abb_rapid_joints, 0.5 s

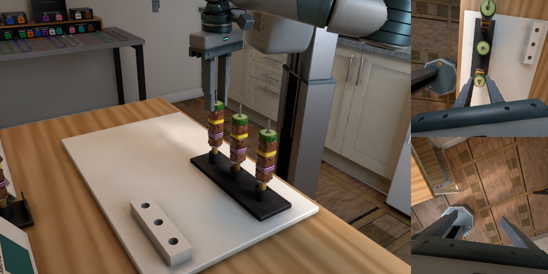R joints -19 128 24 123 -58 72 -130, 450 -368 294, 0 0 -100, -14 -99 0, 128. L joints 91 91 -80 122 -84 99 -22, 398 521 189, -1 0 -100, 81 58 -1, 36. Torso joints 723. Base. Camera 591 1272 496, -20 -87 -46, -98 21 1
T_ROB_R: MoveAbsJ [-18.8,128.2,24.4,122.7,-58.2,72.2,-130.1], vmax, fine, tool0;
T_ROB_R: g_MoveTo 128.0;
T_ROB_L: MoveAbsJ [90.6,90.6,-80.1,122.0,-84.2,99.1,-22.5], vmax, fine, tool0;
T_ROB_L: g_MoveTo 36.1;
Set_torso [723.0];
Set_base [0.0,0.0,0.0];

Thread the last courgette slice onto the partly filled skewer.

T_ROB_L: MoveAbsJ [94.3,89.3,-75.1,120.9,-79.7,106.1,-21.3], vmax, fine, tool0;
T_ROB_L: g_MoveTo 75.1;
Set_base [0.1,-0.1,0.0];
